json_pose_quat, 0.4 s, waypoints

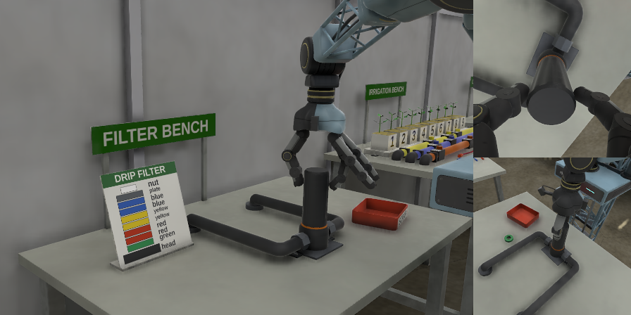R 439 231 168, 0 0 -100, -90 -44 0, 58, tips 0 -42 176, 30 124 157, 0 39 178, -30 121 160. Camera -202 1107 448, 70 -68 -21, -69 -72 1
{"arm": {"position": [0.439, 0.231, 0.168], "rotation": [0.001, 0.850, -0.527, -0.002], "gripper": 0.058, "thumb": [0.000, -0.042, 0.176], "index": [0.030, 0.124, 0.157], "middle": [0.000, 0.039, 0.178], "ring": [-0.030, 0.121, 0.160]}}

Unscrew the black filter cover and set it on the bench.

{"arm": {"rotation": [-0.002, 0.854, -0.521, -0.001], "gripper": 0.035, "thumb": [0.000, -0.012, 0.167], "index": [0.030, 0.117, 0.163], "middle": [0.000, -0.005, 0.161], "ring": [-0.030, 0.117, 0.163]}}
